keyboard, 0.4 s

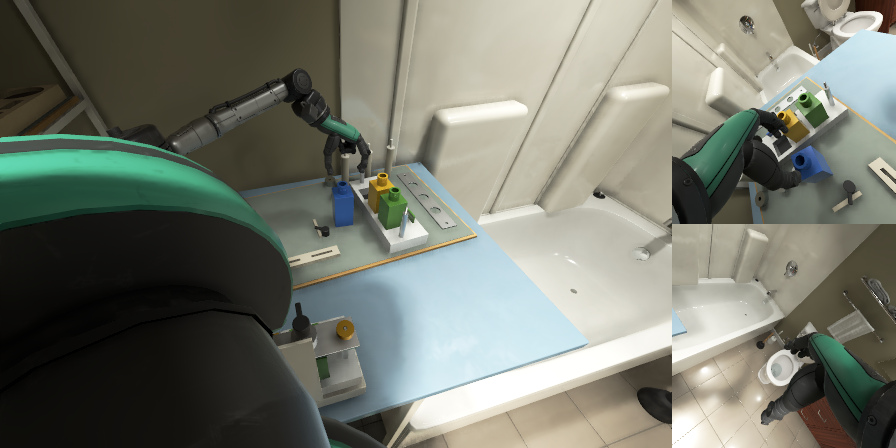R 584 45 -138, 0 100 0, 76 0 65, 96, tips 15 -12 123, 21 106 124, 4 106 125, -13 107 122, -28 104 102. L 16 369 598, 2 100 -7, -98 0 -19, 63, tips 15 -8 124, 24 -86 125, 6 -86 125, -10 -41 66, -21 -39 59. Base. Head 50 42. Camera 557, -2 69 73, 100 2 0

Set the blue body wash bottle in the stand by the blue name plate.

L> a7 f20 s2 i3 e2 j1
